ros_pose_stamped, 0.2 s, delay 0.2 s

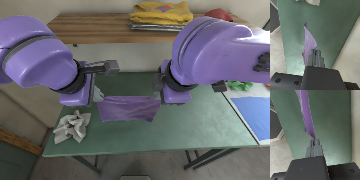R 358 -74 239, 37 13 -92, 93 2 38, 2. L 354 113 238, 37 -13 -92, 93 3 37, 2. Base. Head 0 48. Camera 129 0 518, 67 0 -74, 0 -100 0
right_pose: {position: {x: 0.3583, y: -0.0741, z: 0.2391}, orientation: {x: 0.675, y: 0.710, z: 0.179, w: 0.090}}
right_gripper: {position: 0.0020}
left_pose: {position: {x: 0.3540, y: 0.1131, z: 0.2379}, orientation: {x: 0.692, y: 0.693, z: 0.088, w: 0.182}}
left_gripper: {position: 0.0021}
base: {forward: 0.0000, left: 0.0000, turn_left: 0.000}
head: {pan: 0.000, tilt: 0.837}

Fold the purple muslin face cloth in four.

right_pose: {position: {x: 0.3582, y: -0.0740, z: 0.2388}, orientation: {x: 0.675, y: 0.710, z: 0.179, w: 0.090}}
right_gripper: {position: 0.0016}
left_pose: {position: {x: 0.3538, y: 0.1134, z: 0.2378}, orientation: {x: 0.692, y: 0.693, z: 0.089, w: 0.181}}
left_gripper: {position: 0.0007}
